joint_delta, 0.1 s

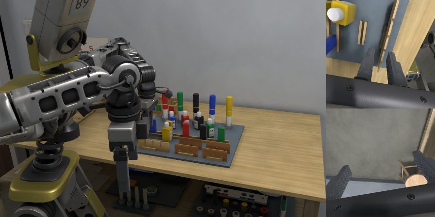R joints 9 110 13 120 118 -98 32, 302 -364 1127, 0 0 -100, 0 100 0, 110. L joints 100 77 -110 142 -96 83 47, 274 260 934, -1 1 -100, -30 -95 0, 22. Torso joints 423. Base. Camera 423 -987 1524, -7 92 -38, 100 6 -4

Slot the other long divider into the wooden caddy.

R501499499500500500500500 L463466480496453466539500 B500500500
